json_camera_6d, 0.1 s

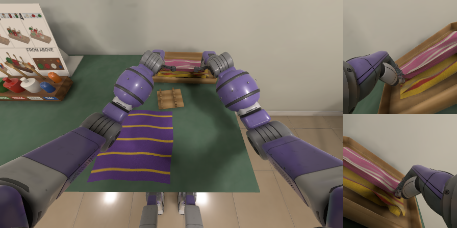R 170 -254 625, 1 14 99, 3 -99 14, 0, tips 15 38 125, 20 51 126, 7 50 127, -13 47 121. L -52 -263 629, 1 14 99, -4 99 -14, 0, tips 16 -37 125, 21 -51 126, 3 -46 125, -13 -47 122. Base. Head 0 60. Camera 450, 0 -50 -87
{"right": {"position": [0.170, -0.254, 0.625], "rotation": [-0.999, -0.033, 0.019, 0.035, -0.990, 0.140], "gripper": 0.000, "thumb": [0.015, 0.038, 0.125], "index": [0.020, 0.051, 0.126], "middle": [0.007, 0.050, 0.127], "ring": [-0.013, 0.047, 0.121]}, "left": {"position": [-0.052, -0.263, 0.629], "rotation": [0.999, 0.035, -0.017, -0.037, 0.990, -0.139], "gripper": 0.000, "thumb": [0.016, -0.037, 0.125], "index": [0.021, -0.051, 0.126], "middle": [0.003, -0.046, 0.125], "ring": [-0.013, -0.047, 0.122]}, "base": [0.000, 0.000, 0.000], "head": [0.000, 1.048]}

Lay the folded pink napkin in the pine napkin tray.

{"right": {"position": [0.170, -0.254, 0.625], "rotation": [-0.999, -0.032, 0.019, 0.035, -0.988, 0.148], "gripper": 0.000, "thumb": [0.019, 0.072, 0.110], "index": [0.020, 0.033, 0.118], "middle": [0.005, 0.039, 0.121], "ring": [-0.013, 0.048, 0.121]}, "left": {"position": [-0.052, -0.263, 0.629], "rotation": [0.999, 0.035, -0.017, -0.037, 0.990, -0.139], "gripper": 0.000, "thumb": [0.018, -0.068, 0.111], "index": [0.019, -0.032, 0.118], "middle": [0.005, -0.038, 0.121], "ring": [-0.013, -0.047, 0.122]}, "base": [0.000, 0.000, 0.000], "head": [0.000, 1.048]}
